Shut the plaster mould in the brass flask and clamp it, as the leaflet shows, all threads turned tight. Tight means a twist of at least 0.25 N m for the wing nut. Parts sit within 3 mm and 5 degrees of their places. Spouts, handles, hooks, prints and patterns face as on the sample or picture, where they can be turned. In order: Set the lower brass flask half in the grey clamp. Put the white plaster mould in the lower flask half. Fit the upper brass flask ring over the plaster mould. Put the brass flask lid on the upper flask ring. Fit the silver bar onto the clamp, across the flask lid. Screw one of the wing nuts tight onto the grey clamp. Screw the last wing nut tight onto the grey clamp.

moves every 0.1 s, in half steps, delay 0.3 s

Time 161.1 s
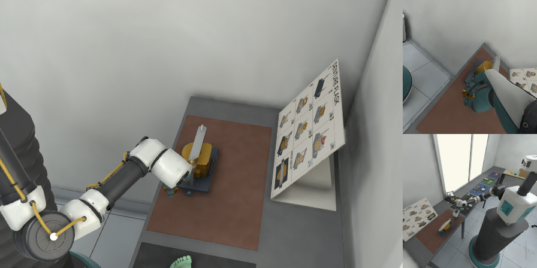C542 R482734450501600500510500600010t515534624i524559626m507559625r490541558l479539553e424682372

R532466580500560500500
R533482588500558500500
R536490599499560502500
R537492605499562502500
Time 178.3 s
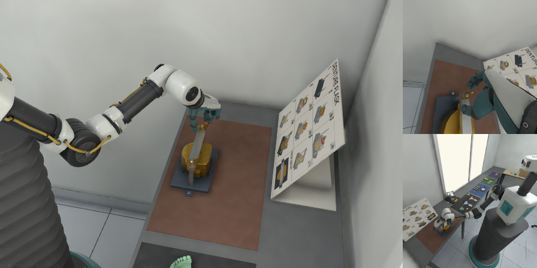C542 R502721506500600499562500578050t515514624i524579626m507579625r490540566l479539559e423687444

R446434470
R455450473
R467464481
R480478490
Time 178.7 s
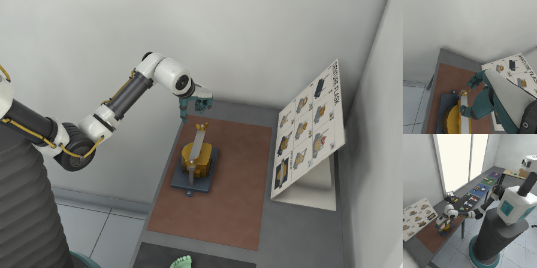C542 R494708502501600500561500579050t516514624i524579626m506579626r490540566l479539559e420689442

R491488496
hold
hold
hold
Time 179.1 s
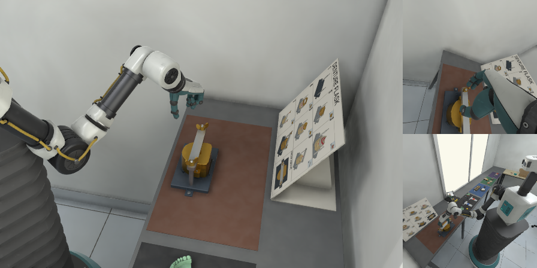C542 R489702498501600500561500579050t516514624i524579626m506579626r490540566l479539559e416691441

hold
R496496502
hold
hold
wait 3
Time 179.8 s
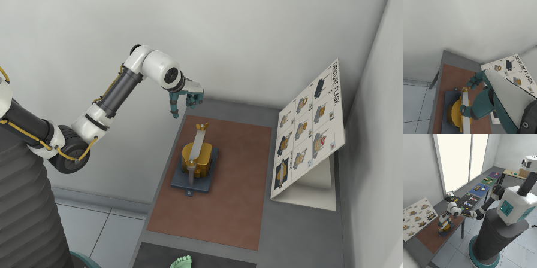C542 R488702498500600500561500579050t516514624i524579626m506579626r490540566l479539559e416691441

hold
hold
hold
hold
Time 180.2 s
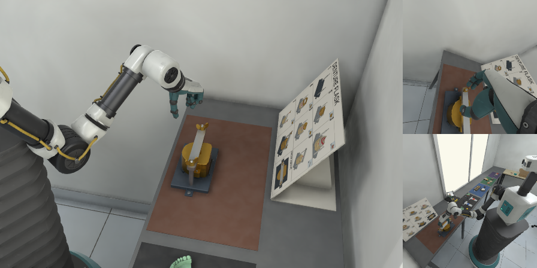C542 R488702499500600500561500579050t516514624i524579626m506579626r490540566l479539559e416691441

hold
hold
hold
hold
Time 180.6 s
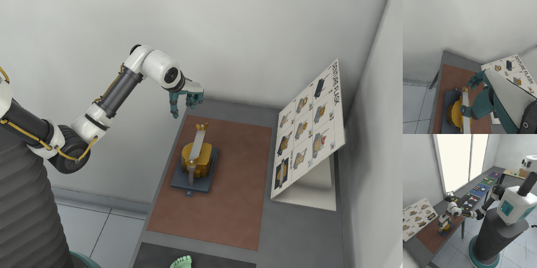C542 R488702499500600500561500579050t516514624i524579626m506579626r490540566l479539559e416691441

done
